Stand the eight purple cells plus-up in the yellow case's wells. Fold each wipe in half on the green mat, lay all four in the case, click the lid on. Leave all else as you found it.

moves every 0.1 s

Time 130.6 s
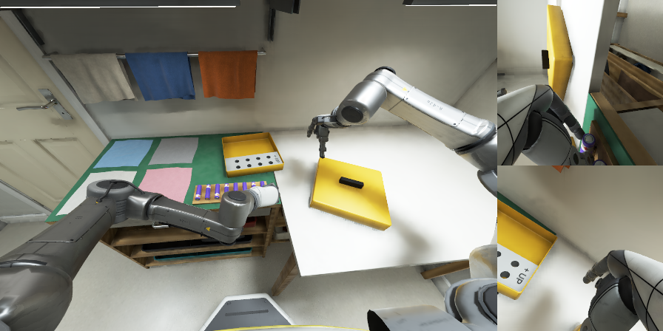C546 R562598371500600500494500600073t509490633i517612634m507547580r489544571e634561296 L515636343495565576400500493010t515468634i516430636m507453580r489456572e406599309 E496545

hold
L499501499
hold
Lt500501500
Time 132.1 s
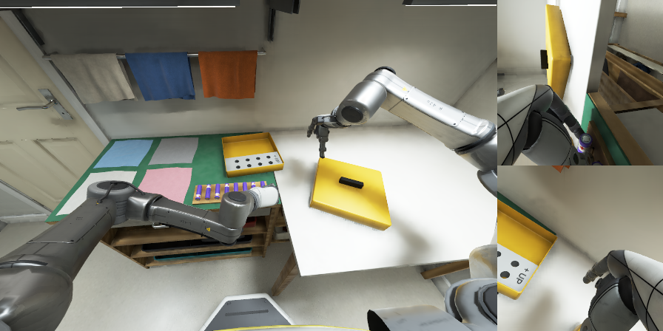C546 R562598371500600500494500600073t509490633i517612634m507547580r489544571e634561296 L515637343495565576400500493010t515468634i516430636m507453580r489456572e406599309 E496545

hold
hold
Lt499503500
hold
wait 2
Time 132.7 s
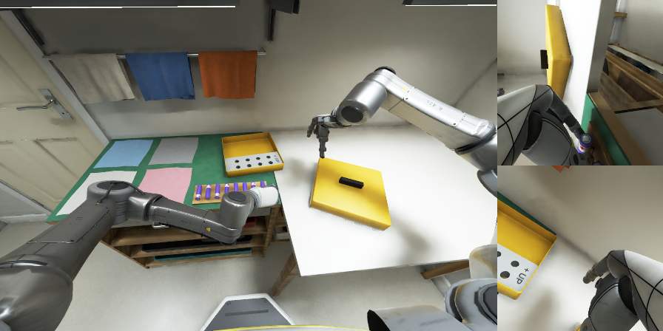C546 R562598371500600500494500600073t509490633i517612634m507547580r489544571e634561296 L515637343495565576400500493010t516468634i516430636m507453580r489456572e406599309 E496545

hold
hold
Lt499504501
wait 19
Lt499503500
hold
hold
hold
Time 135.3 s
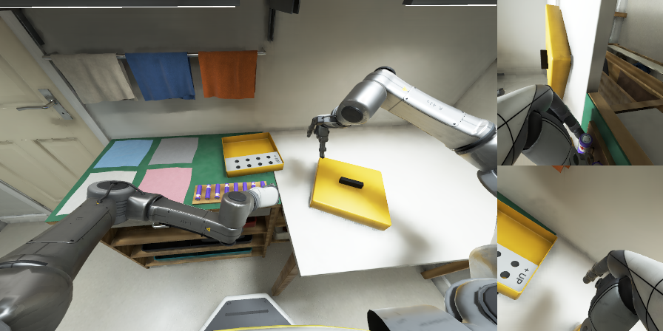C546 R562598371500600500494500600073t509490633i517612634m507547580r489544571e634561296 L515637343495565576400500493010t515468634i516430636m507453580r489456572e406599309 E496545

L499500499
L499501499t500501501i500502500
Lt501497500i501506500
Lt501496500
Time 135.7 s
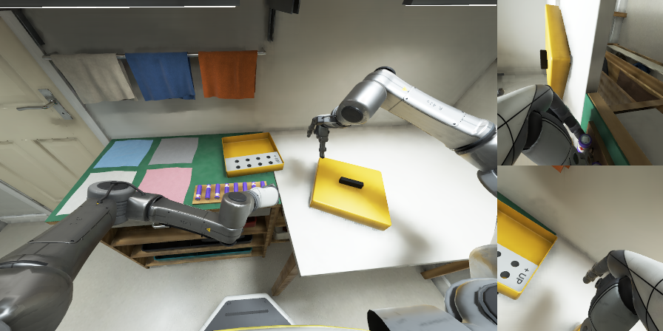C546 R562598371500600500494500600073t509490633i517612634m507547580r489544571e634561296 L515637343495565576400500493008t516467634i517433636m507453580r489456572e406600308 E496545

Lt501496500i501506500
Lt500498500i500504499
Lt500493498i501509497m500500498r500500498
Lt501487496i502514495m500500496r500500497
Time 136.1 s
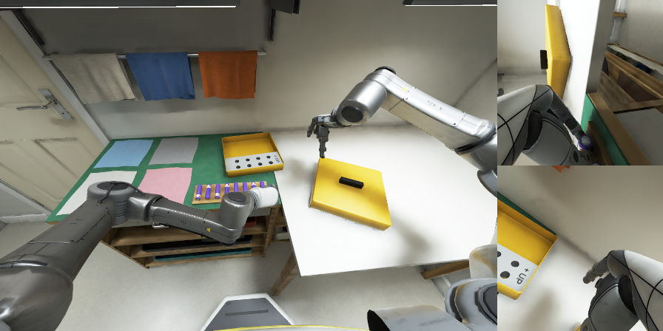C546 R562598371500600500494500600073t509490633i517612634m507547580r489544571e634561296 L515637343495565576400500493005t516466635i517435636m507453580r489456571e406600308 E496545

Lt501486496i502514495r500500497
Lt501491497i502509497m500500497r500500497
Lt500495498i501506498m500500497r500500497
Lt500495498m500500497r500500497
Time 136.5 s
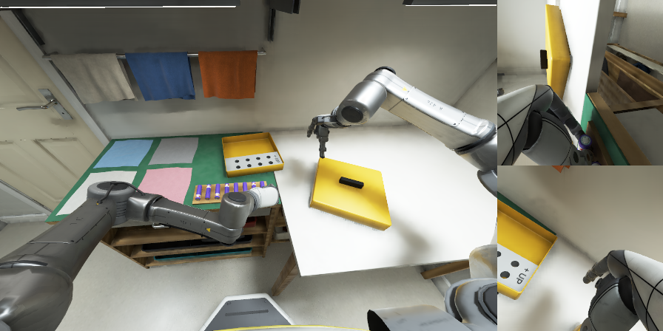C546 R562598371500600500494500600073t509490633i517612634m507547580r489544571e634561296 L515637343495565576400500493005t516465634i517435636m507453575r489456567e406600308 E496545

Lt500495499m500500497r500500497
Lt500494499i501506498m500500497r500499497
hold
hold
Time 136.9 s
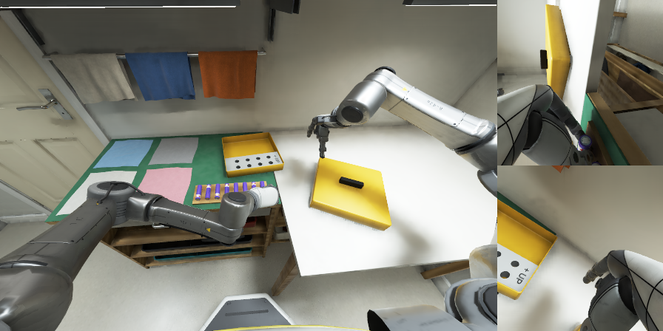C546 R562598371500600500494500600073t509490633i517612634m507547580r489544571e634561296 L515637343495565576400500493005t516466634i517435635m507453572r489455563e406600308 E496545

hold
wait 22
L500493499
L500486500
L500479501499497497500
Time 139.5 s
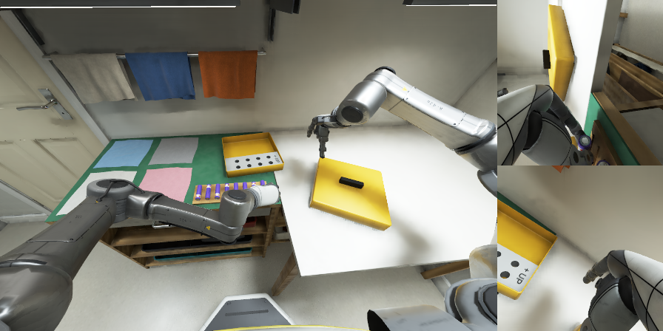C546 R562598371500600500494500600073t509490633i517612634m507547580r489544571e634561296 L515634343495565576400500493005t516466634i517435635m507453572r489455563e406598309 E496545

L499476503496494493500e500494504
L500478504494491490500e500498502
L500481506493489489500e502503499
L500483506492488488500
